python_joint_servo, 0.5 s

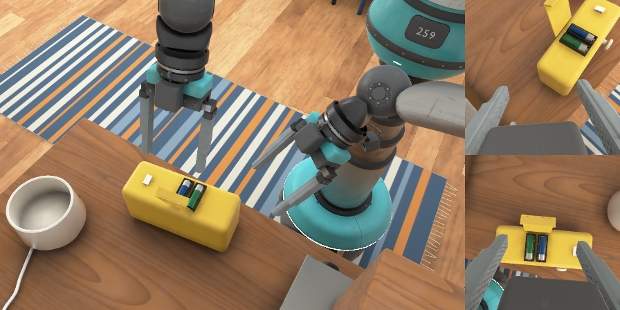R joints -43 135 33 97 112 -51 25, 496 -254 268, 34 6 -94, 16 -99 0, 80. L joints 95 19 -102 110 -122 57 -117, 435 -112 213, 46 -41 -79, -66 -75 0, 79. Torso joints 220. Camera 757 -14 767, -51 -27 -82, -51 86 4
right.servo_j([-0.752, 2.354, 0.574, 1.695, 1.951, -0.884, 0.440])
right.gripper.move(0.080)
left.servo_j([1.665, 0.325, -1.775, 1.917, -2.135, 0.988, -2.049])
left.gripper.move(0.079)
torso.move(0.220)

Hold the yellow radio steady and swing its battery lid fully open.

right.servo_j([-0.749, 2.350, 0.572, 1.697, 1.951, -0.886, 0.439])
left.servo_j([1.666, 0.329, -1.775, 1.919, -2.131, 0.987, -2.052])
